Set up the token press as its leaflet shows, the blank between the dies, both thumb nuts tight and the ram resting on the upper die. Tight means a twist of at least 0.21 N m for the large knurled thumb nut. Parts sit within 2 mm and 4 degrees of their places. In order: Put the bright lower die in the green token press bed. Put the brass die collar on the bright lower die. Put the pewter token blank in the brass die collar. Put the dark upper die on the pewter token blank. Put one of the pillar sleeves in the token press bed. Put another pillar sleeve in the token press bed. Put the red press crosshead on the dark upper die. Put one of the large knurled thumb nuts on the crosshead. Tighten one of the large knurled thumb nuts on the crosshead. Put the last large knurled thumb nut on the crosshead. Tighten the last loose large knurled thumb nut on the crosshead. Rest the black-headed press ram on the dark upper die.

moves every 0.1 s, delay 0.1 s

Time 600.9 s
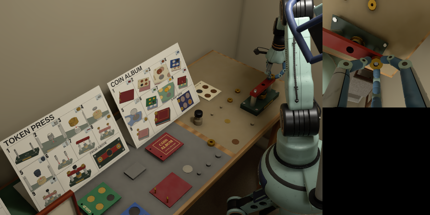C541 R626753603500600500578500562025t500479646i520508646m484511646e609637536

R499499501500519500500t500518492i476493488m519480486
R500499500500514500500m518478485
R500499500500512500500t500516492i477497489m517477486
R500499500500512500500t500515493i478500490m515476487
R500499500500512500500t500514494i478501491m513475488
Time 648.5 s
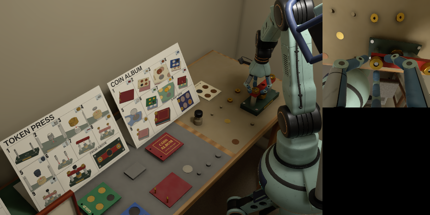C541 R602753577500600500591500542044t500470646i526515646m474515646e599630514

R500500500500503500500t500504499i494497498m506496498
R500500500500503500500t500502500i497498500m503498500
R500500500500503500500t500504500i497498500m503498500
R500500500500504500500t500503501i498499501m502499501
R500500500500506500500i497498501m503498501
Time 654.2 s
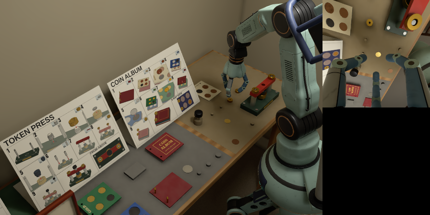C541 R571746566501600500557500418052t500466646i530517646m470516646e596628502

R454503484500483501500
R455506484499483501500
R457510485499484501500
R464514488499485501500
R474518491500487501500
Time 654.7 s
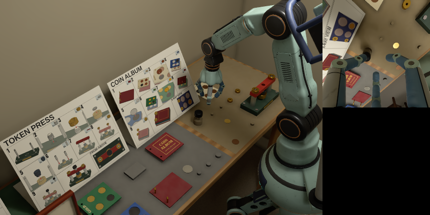C541 R546749557501600500580499440052t500466646i530517646m470516646e589630505

R484518494500492501500
R493515497499496501500
R497510499
R500505500
hold
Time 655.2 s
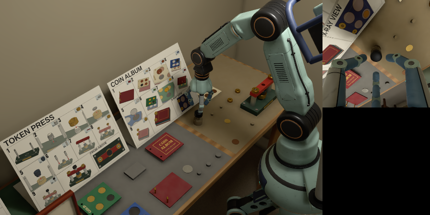C541 R538757554501600500588499452052t500466646i530517646m470516646e582634509

R500500500
hold
hold
R500508500
R500516500
R500520500
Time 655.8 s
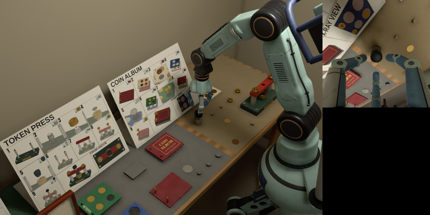C541 R538758554500600500588500452052t500466646i530517646m470516646e581634509

R500520500
R500516500
R500511500
R500506500
hold
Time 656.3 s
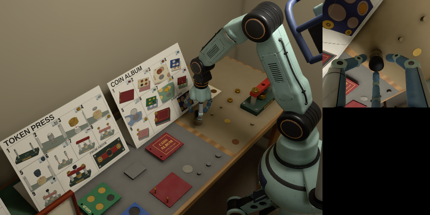C541 R538768554500600500588499452052t500466646i530517646m470516646e576638513

hold
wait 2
Rt500511500i490494500m510495500
Rt500512500
Rt500511500i490494500m510495500
Rt500504499i495497498m505497498
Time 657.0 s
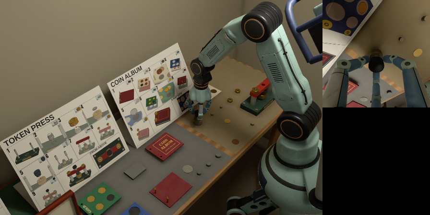C541 R538768554500600500588500452034t500476647i522513647m478513647e576638514

Rt500508496i489494494m511494494
Rt500514493i482490490m518490490
Rt500515493i481490490m518490490
Ri482490491
Rt500513494
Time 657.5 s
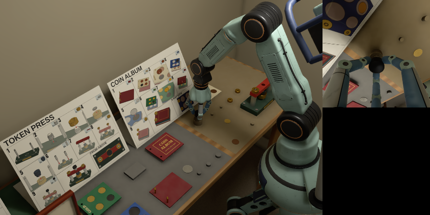C541 R538768554500600500588500452030t500478646i520512646m480512645e576638514

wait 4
R500499500
hold
hold
R500490500
R501480501
R507473503500502500500
R515470506500504500500
R527472512500508500500
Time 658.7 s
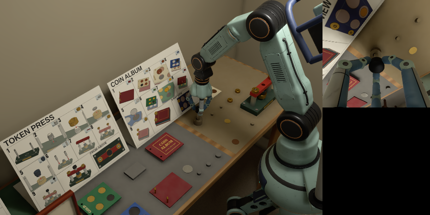C541 R539761554500600500587500451030t500478646i520511646m480512645e580635510

R537476518500511500500
R542480521500512499500
R543483521500513499500
R545483521500513499500
R545484521500513499500
